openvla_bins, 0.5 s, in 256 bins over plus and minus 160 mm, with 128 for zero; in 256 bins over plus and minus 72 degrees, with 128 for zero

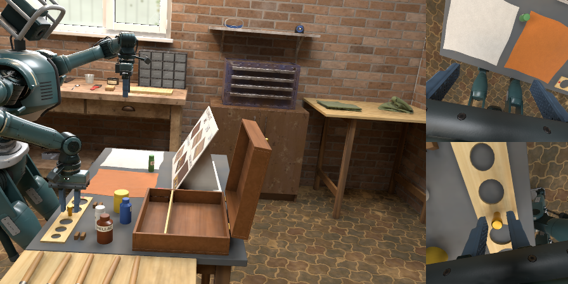R -445 205 1224, -8 96 27, -100 -7 -5, 30. L -359 -208 1628, -7 96 28, 14 29 -95, 110. Base. Camera 1404, 7 -96 -28

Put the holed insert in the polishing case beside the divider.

128 136 131 128 128 128 0 128 128 128 128 128 128 255 128 128 128
